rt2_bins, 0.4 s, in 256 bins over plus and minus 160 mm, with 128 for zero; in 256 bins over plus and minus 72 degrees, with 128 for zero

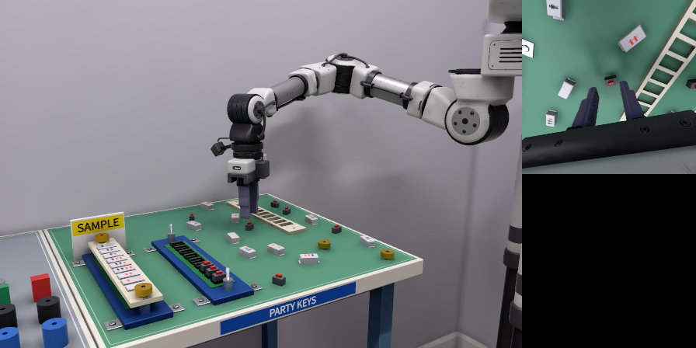R 685 234 866, -2 1 -100, 2 -100 -1, 33. Base. Camera 239 1177 1186, 39 -89 -22, -92 -40 -1

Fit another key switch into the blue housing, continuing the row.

0 128 127 124 128 128 129 179 128 128 128
